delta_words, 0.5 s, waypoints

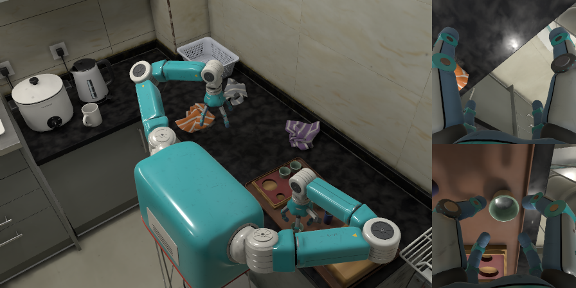R 211 1182 823, -1 100 0, -97 -1 25, 61, tips 0 -37 123, 38 0 124, 0 37 123, -37 0 123. L -69 1017 1233, 0 100 1, 59 1 -81, 126, tips 0 73 123, 73 0 123, 0 -73 123, -73 0 123. Base. Camera 1259, -5 69 72, 100 7 0

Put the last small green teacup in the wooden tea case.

R down 40 open 1t500500500i500500500m500501500r500500500 L right 0
